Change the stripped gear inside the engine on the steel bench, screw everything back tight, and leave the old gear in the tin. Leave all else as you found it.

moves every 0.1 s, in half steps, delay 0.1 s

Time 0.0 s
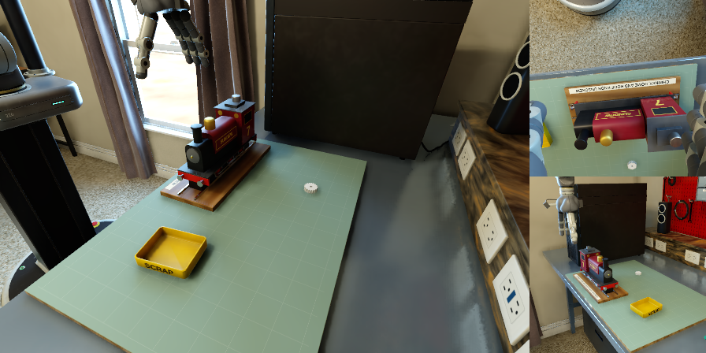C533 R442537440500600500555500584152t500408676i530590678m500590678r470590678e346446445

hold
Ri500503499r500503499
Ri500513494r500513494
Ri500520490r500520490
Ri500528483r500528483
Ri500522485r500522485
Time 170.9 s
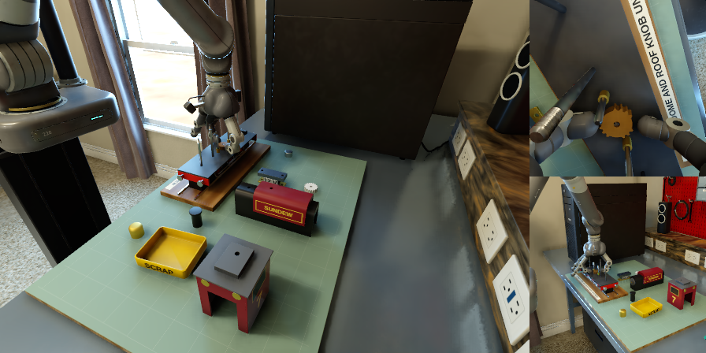C533 R473592432500600500436500576037t500470658i530619662m500530660r470625657e404454413

Rt500498500
Rm500495501
Rt500500499m500499499
Rt500503499i500502498m500497499r500496503
Rt500506498i500498502m500495498r500493506
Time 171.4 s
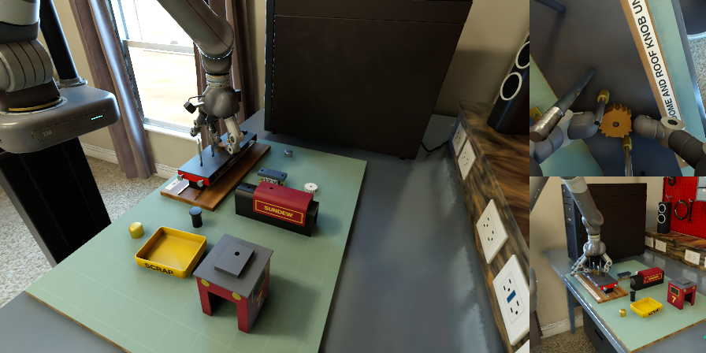C533 R473592432500600500436500576034t500469658i530620661m500525660r470625657e404454413

Ri500494505m500494498r500493506
Rt500505499i500493505m500493498r500492506
Ri500493505r500492506
Ri500495504r500492506
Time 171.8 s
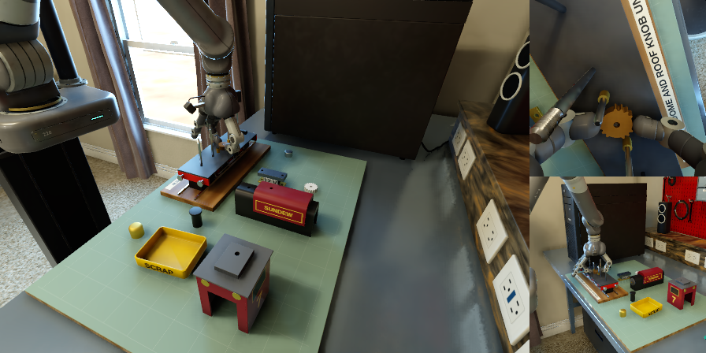C533 R473592432500600500436501576031t500471657i530614666m500525659r470617663e404454413

R500494500t500505499i500494504m500493498r500492505
R500486500t500505498i500496503r500492505
R500482500i500499501r500492505
R498480500r500492505
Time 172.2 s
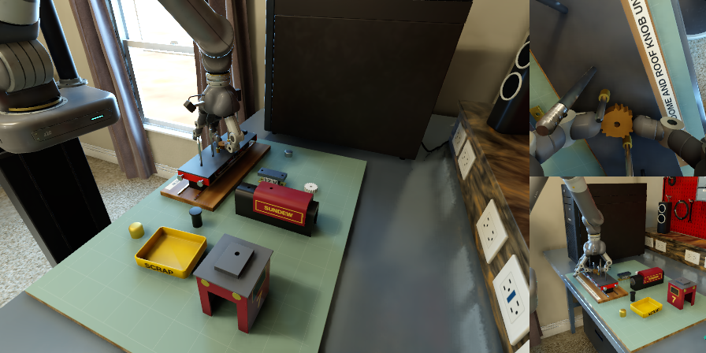C533 R473590432500600500436501576031t500471658i530605672m500525660r470606671e402453413

R500472500
R500460500
R500450500
R500440496502502500500
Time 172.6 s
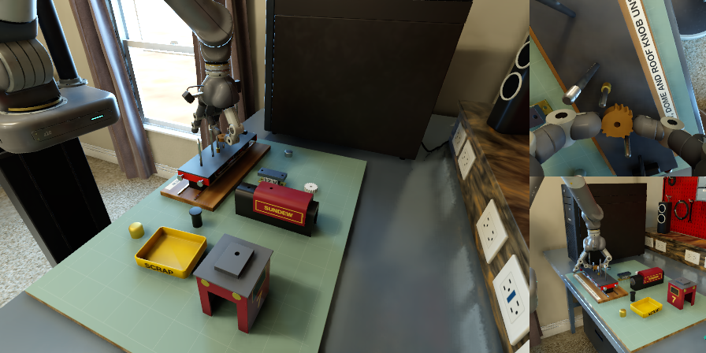C533 R472584432500600500436501576031t500471658i530608670m500525660r470600675e399451414

R498432486502510502500
R496430470500518502500
R493446446502534502500
R493462426504548502500
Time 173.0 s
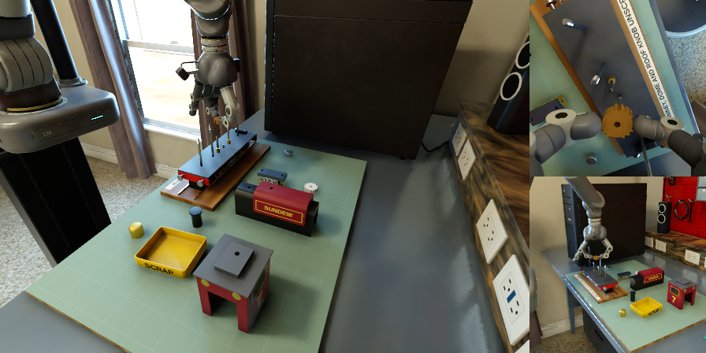C533 R472568427500600500444500583031t500471658i530608670m500525660r470599675e388446415

R491476416504554504500
R489486412504556504500
R489490412504556502500
R489492412504556500500
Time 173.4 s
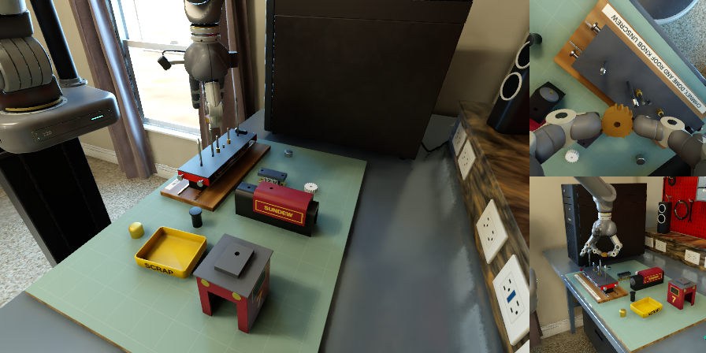C533 R470563411499600504478496597031t500471658i530608670m500525660r470599675e385445413

R489496412504556500500
R489500412504556500500
R489512414502556500500
R487522416502554498500
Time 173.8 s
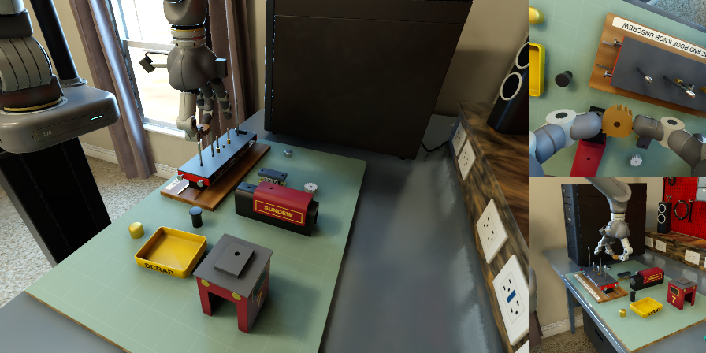C533 R467562391501600508521492597031t500471658i530608670m500525660r470599675e383445409

R489526416504554498500
R489528416504554498500
R489530418502552496500
R487532420502552496500
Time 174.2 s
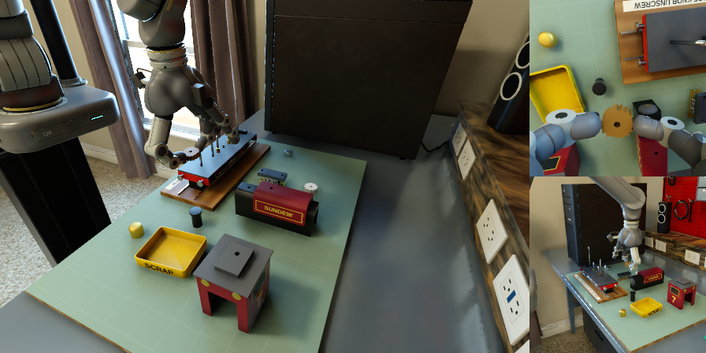C533 R465568372506599509560489579031t500471658i530608670m500525660r470599675e385447403

R489532420502552496500
R489538422500550496500
R491552438500540496500
R494560458500528498500
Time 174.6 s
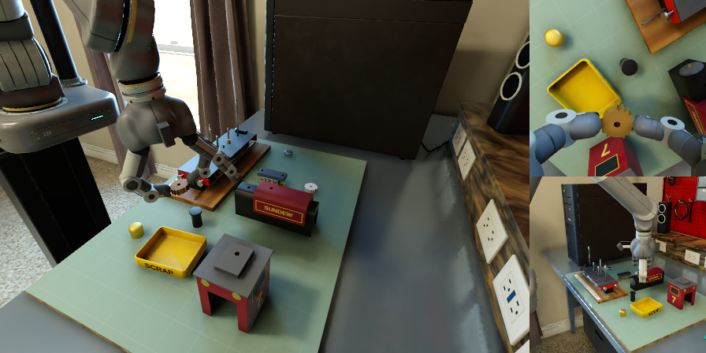C533 R462577353512599507588486546031t500471658i530608670m500525660r470599675e389452394

R498550478500514498500
R500534494
R500516502498500500500
R500504502
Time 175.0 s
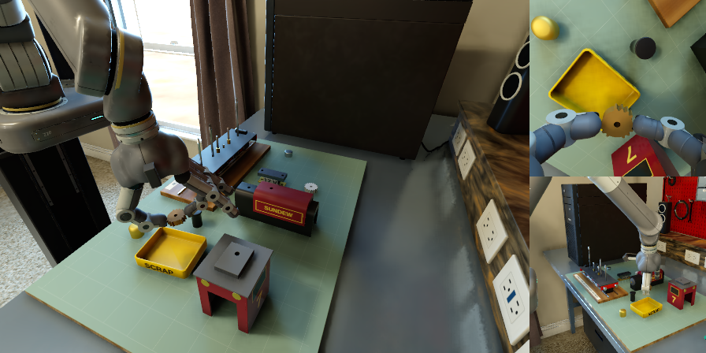C533 R461587349514599506592485537031t500471658i530608670m500525660r470599675e392455390

hold
hold
R500522500t500504499m500492497r500500499
R500546500
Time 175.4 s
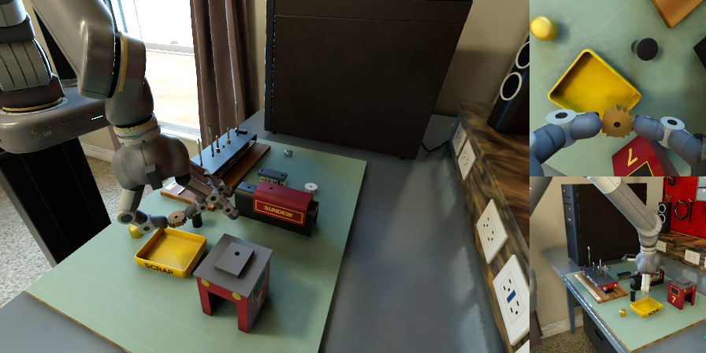C533 R461587349514599505592485537031t500471658i530608670m500525660r470599675e392455391

R500556498r500499500
R498556498r500496501
R498544500
R500532500
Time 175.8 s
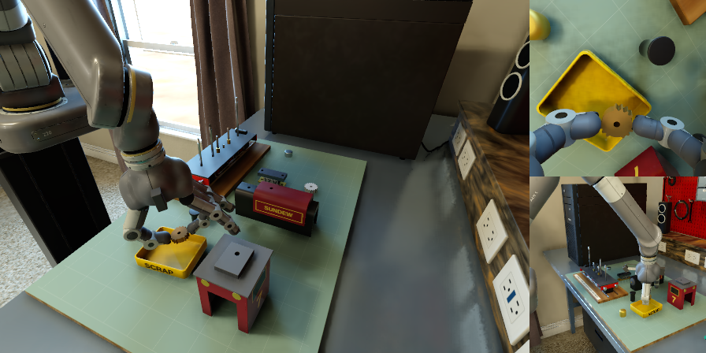C533 R461598348513599506592486537031t500471658i530608670m500525660r470598675e396460386

R500524500
R500520500
R500512500
hold
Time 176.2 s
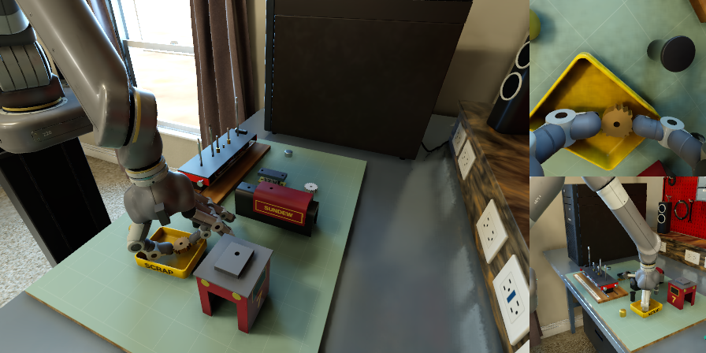C533 R461605348514599506592485537031t500471658i530608670m500525660r470594676e399463383

R498500500
hold
Rt500504499m500494498
Rt500501499m500498499
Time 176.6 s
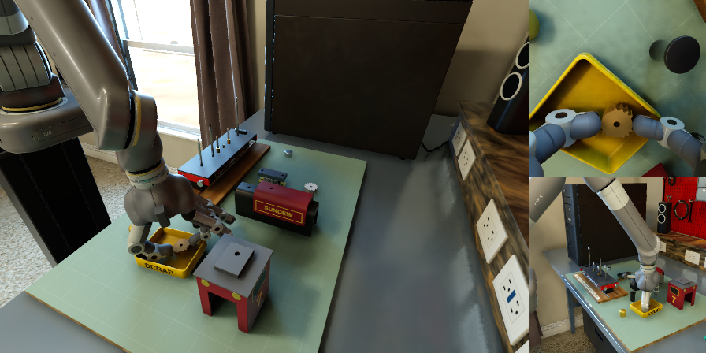C533 R461605348514599505592485537031t500471658i530608670m500525660r470594676e399463383

Rt500499500m500501500
Rt500498500m500502500
Rt500497500m500503500
Rt500497500m500503500
Ri500501499m500503500r500502499
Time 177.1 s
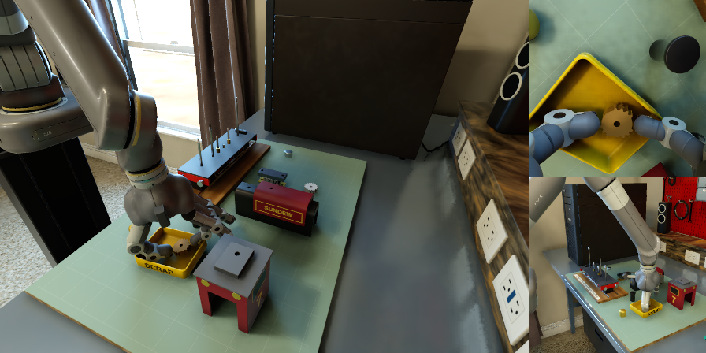C533 R461605348514599505592485537035t500469658i530608670m500527660r470594676e399463383

hold
hold
hold
R500490500t500497500i500503498m500503500r500506498
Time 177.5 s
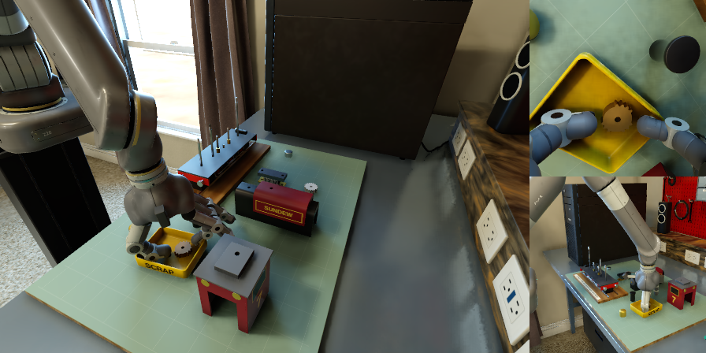C533 R461605348514599505592485537039t500467658i530609669m500530660r470596675e399463383

R500478500i500509493m500503500r500517491
R500466500i500512491m500503500r500520488
R502458502t500499500i500511491r500518488e488480522
R518444514500490500500i500507494r500513491e492478528
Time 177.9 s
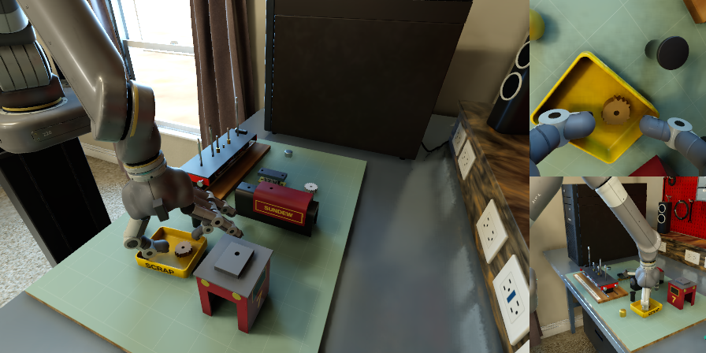C533 R461601348514599505592485537044t500465658i530616664m500532660r470610668e397461385

R536436530500480502500i500504496r500509493
R558448543498470504500
R575468555498460504500i500502498
R581480561498456504500
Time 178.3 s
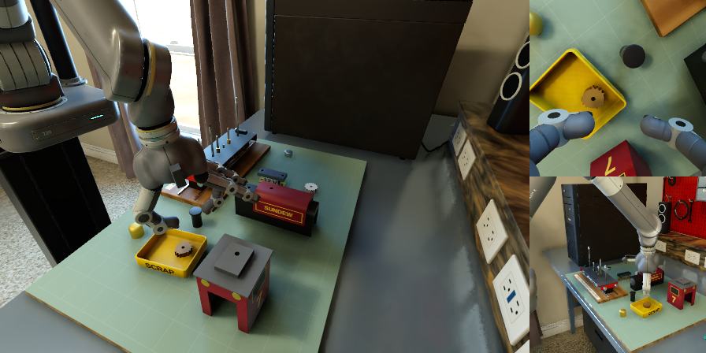C533 R469588354512599506586486550045t500465658i530623658m500533660r470623658e397457391

R579482563498456504500r500501499
R581484563496456504500
R581486561496456502500
R581490561496456502500
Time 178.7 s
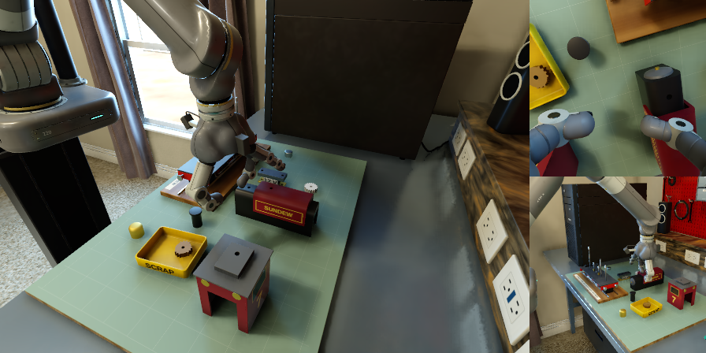C533 R487584368506600507564491576045t500465658i530624657m500533660r470624657e406461394

R579492563496456502500
R581496563496456500500
R583500563496456500500
R581504563494456500500
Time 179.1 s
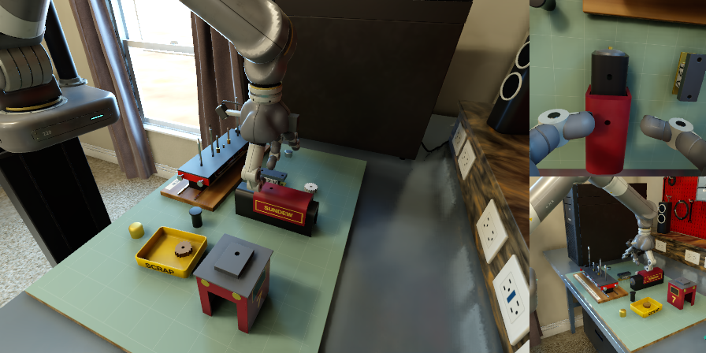C533 R505582382502600506534494594045t500465658i530624657m500533660r470625657e417469397

R581506563494456500500
R579510563496456500500
R577516561496458498500
R565536551496464498500
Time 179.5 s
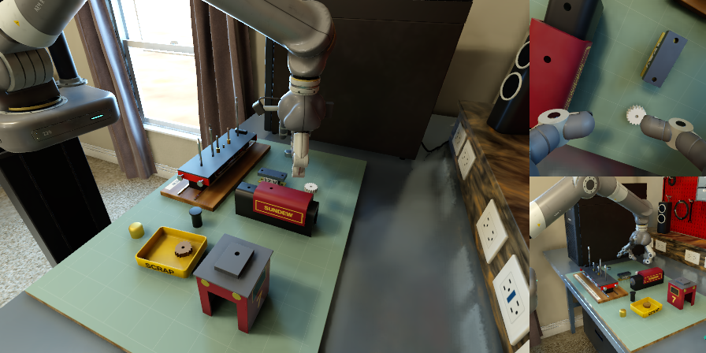C533 R525584397499600502496498600045t500465658i530624657m500533660r470625657e433486405

R546550538496474498500
R524550520498486498500
R508536504
R500518498
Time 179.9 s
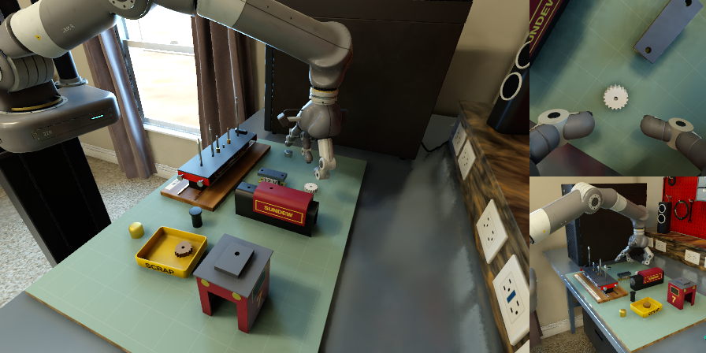C533 R534593404499600500479500598045t500465658i530624657m500533660r470625657e439496408

hold
hold
R500498500
R500502500
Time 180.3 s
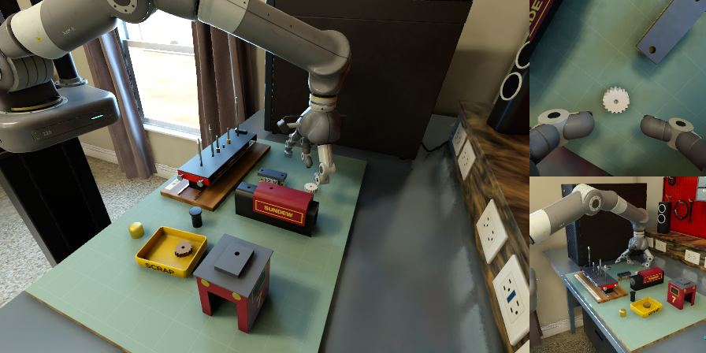C533 R534595404500600500479500598045t500465658i530624657m500533660r470625657e440497408

R500520500
R498540498
R498548498
R500544498
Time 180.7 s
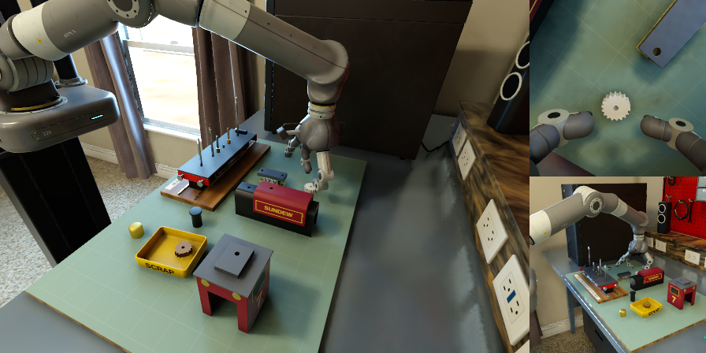C533 R534603404500600500479500598045t500465658i530624657m500533660r470625657e441500407

R500534500
R500524500
R500512500
hold
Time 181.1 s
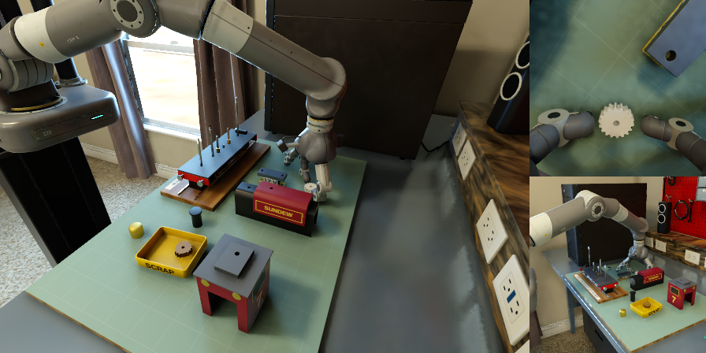C533 R534608404500600500479500598045t500465658i530624657m500533660r470625657e442503407

hold
Rt500503500m500495500
hold
Rt500505500
Rt500506500m500495500
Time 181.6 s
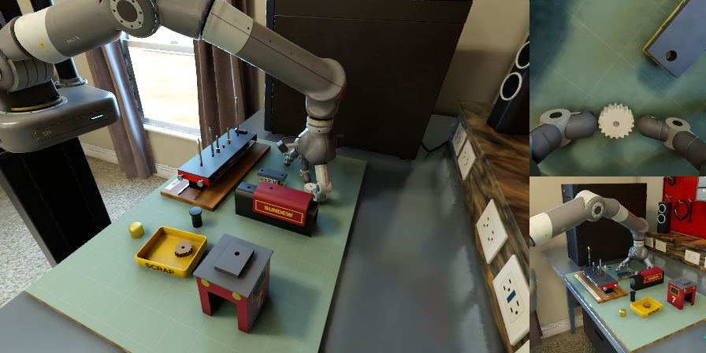C533 R534608404500600500479500598039t500467658i530624657m500529660r470625657e442503407

Rm500495500
Rt500504500
Rt500499500m500499500
Rt500501499i500498502m500497499r500497502
Rt500502498i500494505m500494497r500493506
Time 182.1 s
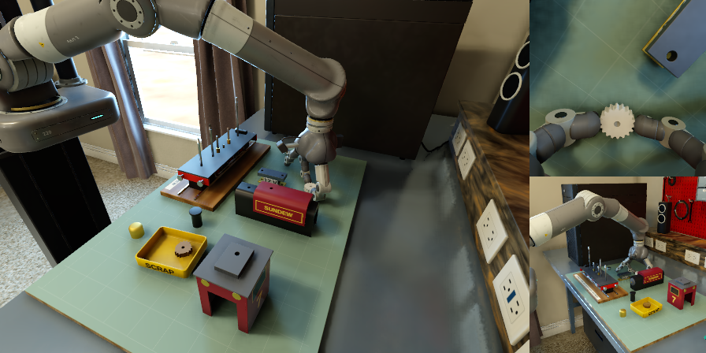C533 R534608404500600500479500598033t500470658i530624657m500526660r470625657e442503407

Rt500504498i500493506m500493497r500493506
Rt500505498i500492506m500492497r500492506
Ri500492506r500492506
R500498498i500492506r500492506
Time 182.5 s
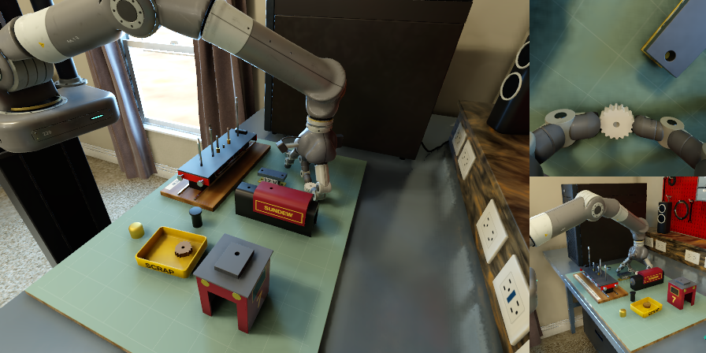C533 R534608404500600500479500598031t500471658i530618662m500524659r470618662e442503407

R500494498i500492505r500492506
R500490498i500492505r500492505
R500486498t500505498i500492505r500492505
R496478500i500492505r500492505
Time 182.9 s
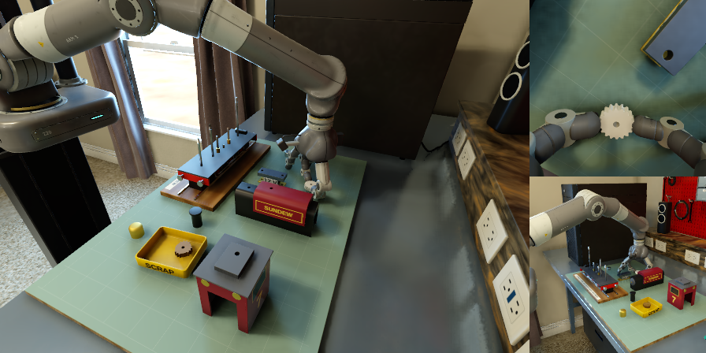C533 R534606404500600500479500598030t500471658i530610668m500524659r470610668e441502407

R492462504500498500500i500492505r500492505
R480446510500496500500i500492504r500492505
R466434516500492500500i500492504r500492504
R452432521500490500500i500493504
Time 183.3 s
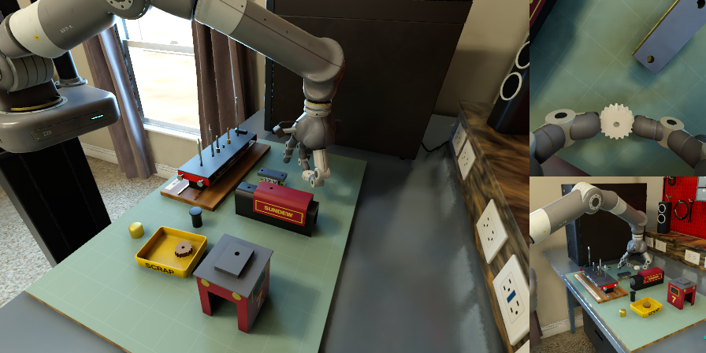C533 R531597405500600500477500597030t500471658i530600673m500524659r470601674e439495407

R444434523500488500500
R442436525500486502500r500497501
R440438527500486502500
R442438525500488502500
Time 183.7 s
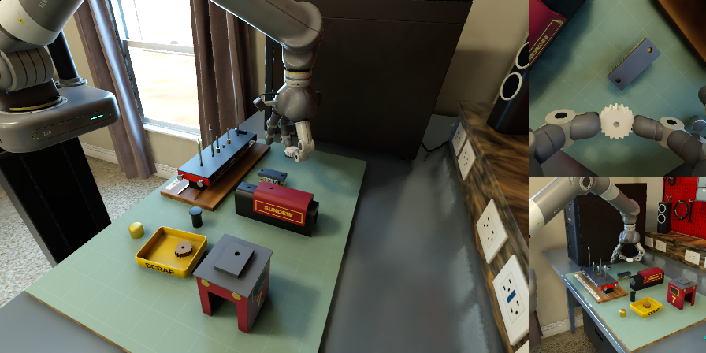C533 R518582411501600500467500595030t500471658i530595676m500525659r470595676e428477408

R442438525500486502500
R442438527500486502500
R442438527500488502500
R440438527502488502500
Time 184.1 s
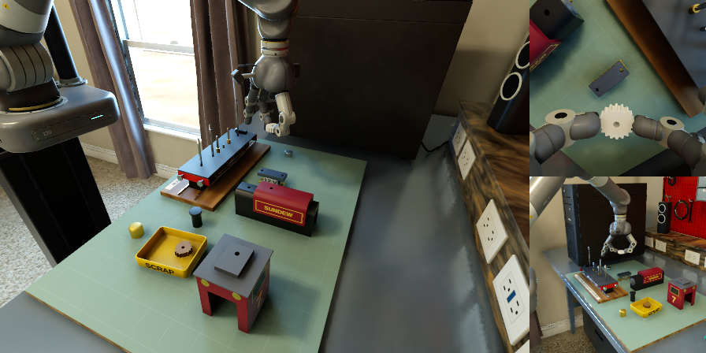C533 R506569417501600499458501591030t500471658i530595677m500525659r470594676e415463410

R440438525502486502500
R438444527500486502500
R434454531500486502500
R432482531500484502500
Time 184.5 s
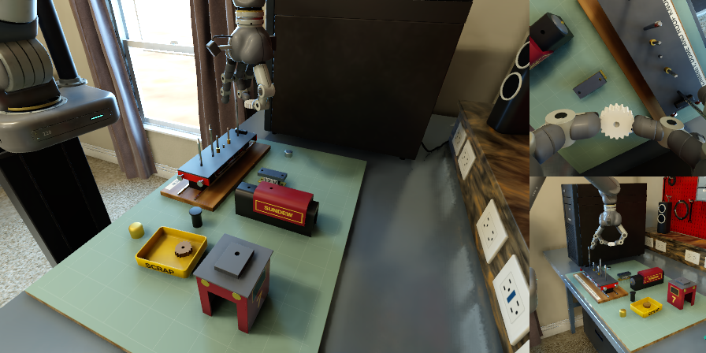C533 R492556423501600500448501586030t500471658i530595677m500525659r470594676e401452413

R434520529500484502500
R440550527500486502500
R450566523500488502500
R460572518502490502500
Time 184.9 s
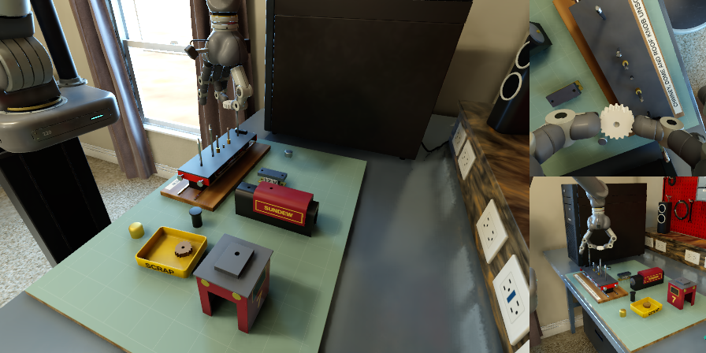C533 R478562429501600499439501579030t500471658i530595677m500525659r470594676e391447416

R472578512502494500500
R484572506500496500500
R492558504
R498536502
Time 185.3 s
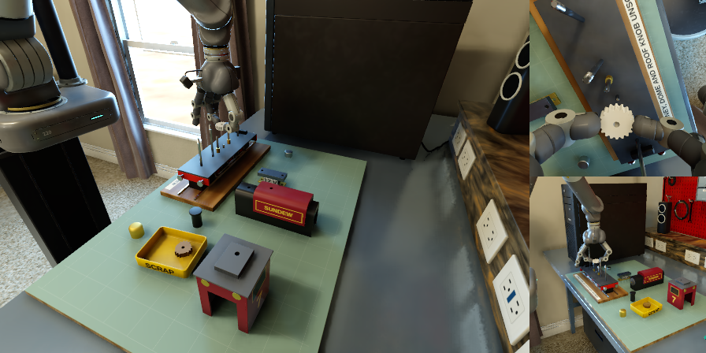C533 R473578432500600500435500576030t500471658i530595677m500525659r470594676e395448415

hold
R500500498
hold
hold
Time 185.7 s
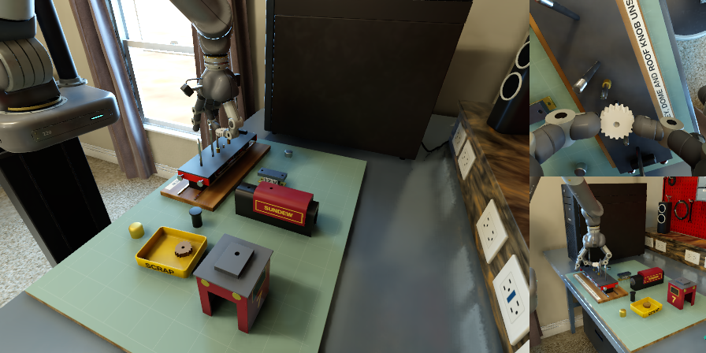C533 R472581432500600500435500576030t500471658i530595677m500525659r470594676e397450415

R500512500
R500524500
R502528500e516510504
R500524500
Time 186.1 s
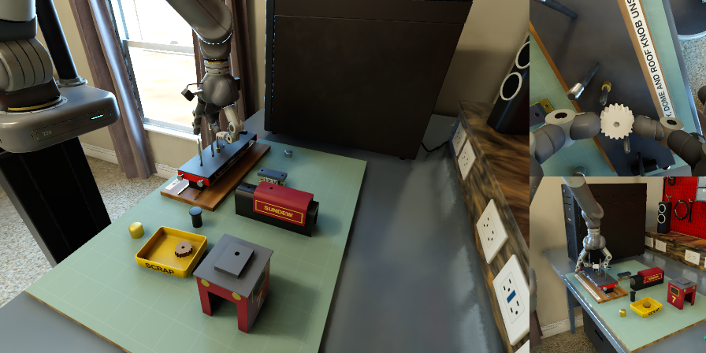C533 R473585432500600500435500576030t500471658i530595677m500525659r470594676e399451414

R498518502
R498512498
R500512498
R500510500
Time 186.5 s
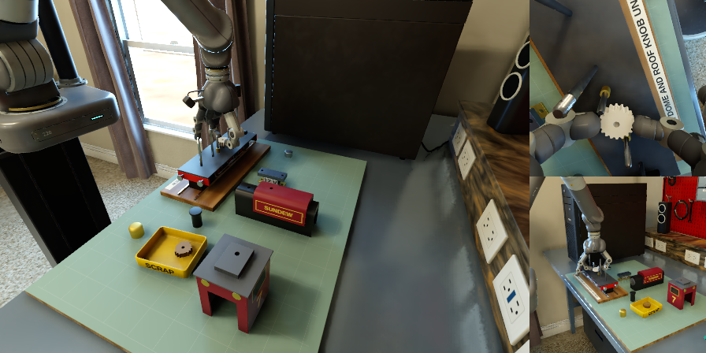C533 R473588432500600500435500576030t500471658i530595677m500524659r470594676e401452415

hold
R500500500
R500500500
hold
R500502500
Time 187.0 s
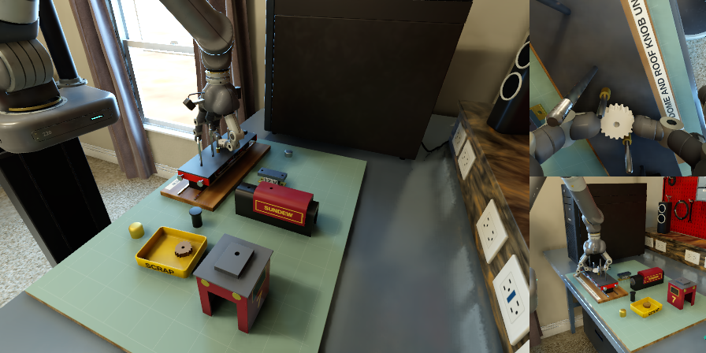C533 R473590432500600500435500576030t500471658i530595677m500525659r470594676e402453414

R500508500
R500514500
R500510500
hold
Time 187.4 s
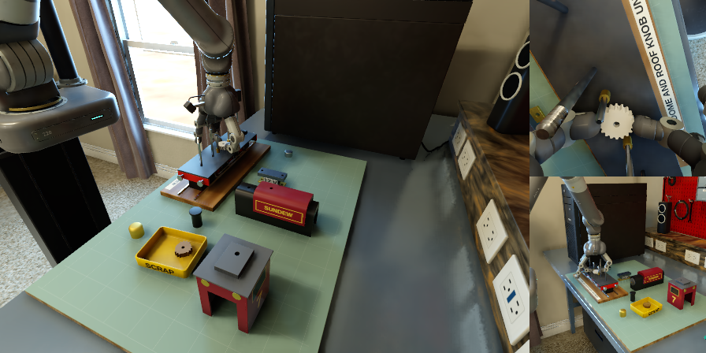C533 R473592432500600500435500576030t500471658i530595677m500525659r470594676e403454414

R498500500
hold
Rt500504499m500495499
Rt500501500m500498500
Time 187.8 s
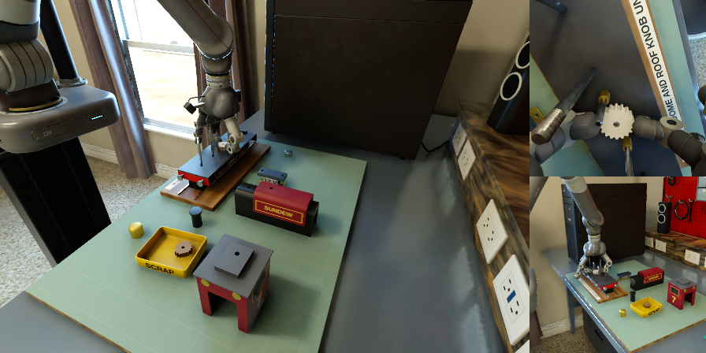C533 R473592432500600500435500576030t500471658i530595677m500525659r470594676e404454414

Rt500499500m500501500
Rt500498500m500502500
Rt500496500m500503500
Rt500495500m500504499
Rt500494500i500515492m500507500r500514493
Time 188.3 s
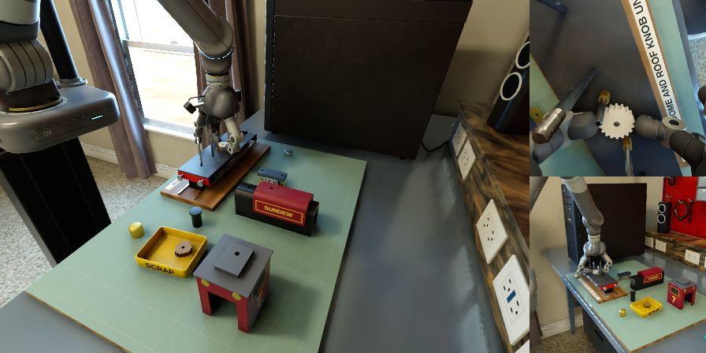C533 R473592432500600500435500576036t500468658i530595677m500527660r470594676e404454414

Rt500497500i500520488r500520489
Ri500521487r500522486
Ri500516489r500516489
R500498500i500511491r500511491
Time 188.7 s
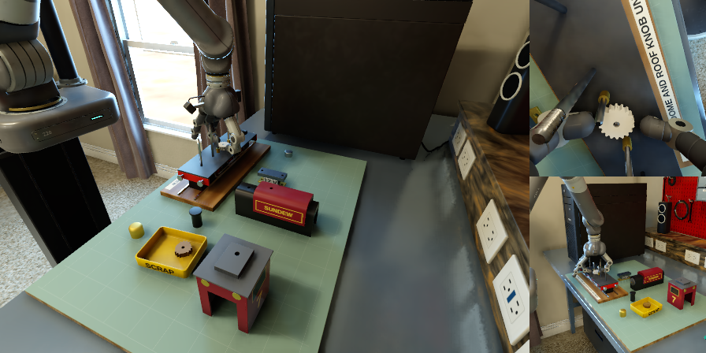C533 R472592432500600500435500576045t500465658i530615665m500533660r470615665e404454414

R500488500i500507494m500501501r500507494
R500474500
R500466500
R500466500i500501499m500499500
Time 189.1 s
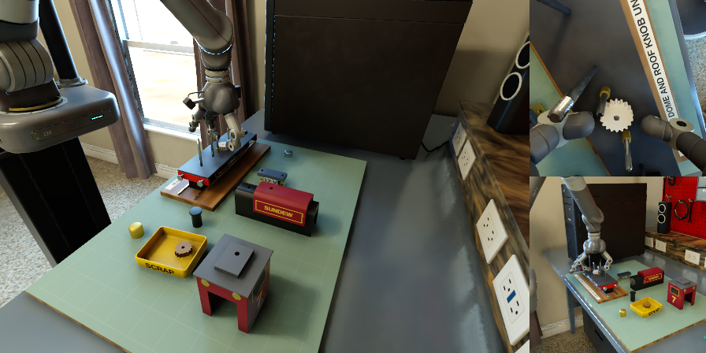C533 R473588432500600500435500576046t500464658i530624658m500534660r470623658e402453414

R500480500r500501499
hold
hold
Rt500500501
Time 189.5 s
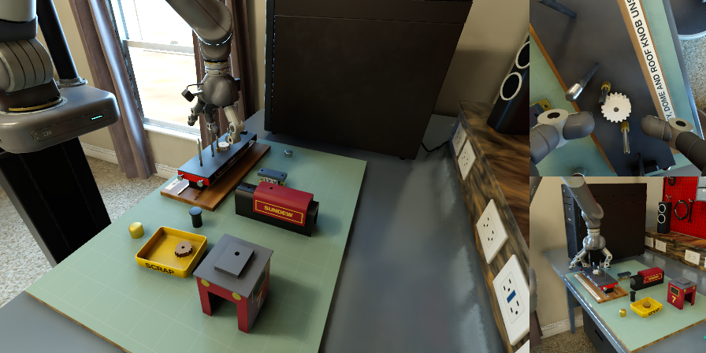C533 R473584432500600500435500576045t500464658i530624657m500533660r470624657e399451415

Rt500494507m500507506
Rt500476518m500524516
Rt500459519m500544518
Rt500454512m500548511
hold
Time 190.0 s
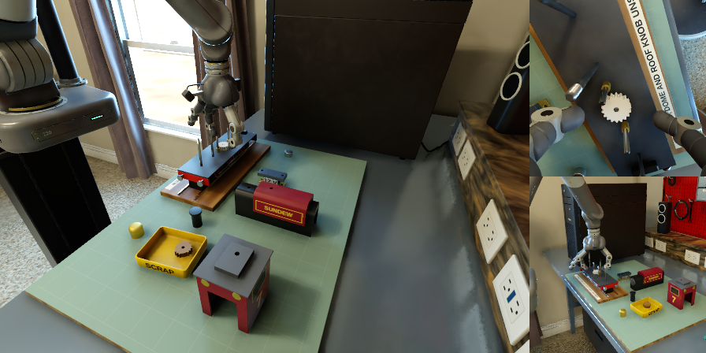C533 R473584432500600500435500576090t500444674i530624657m500557676r470625657e399451415

Rt500483499m500515499
Rt500491498m500504499
hold
R500498498t500501499m500496500
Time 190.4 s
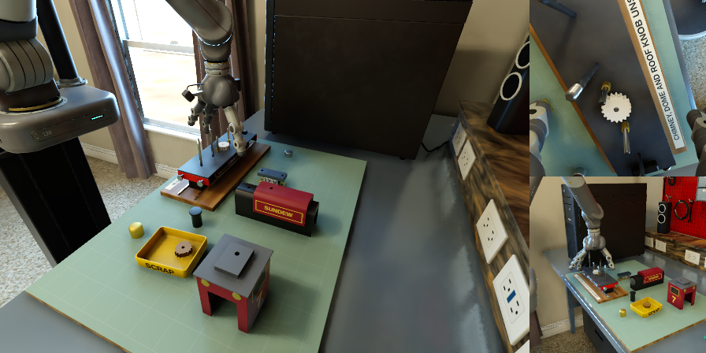C533 R473584432500600500435500576152t500411677i530624657m500590679r470625657e399451415

R500488498t500510499m500488500
R500474500t500510499
R500458500500502500500t500510499m500490499
R506444498500506500500t500508499m500490499
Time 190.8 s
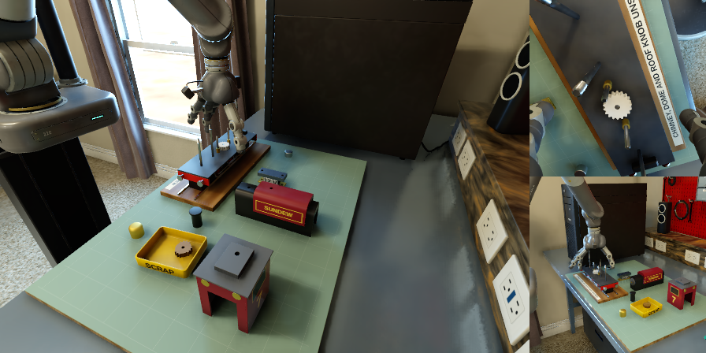C533 R472580432500600500435500576137t500418676i530624657m500579679r470625657e396449416

R522430488500520502500t500507500m500489500
R536422478502534502500t500506500m500489500
R546418472502540502500t500507500m500488500
R550424469500544500500t500507500m500489500
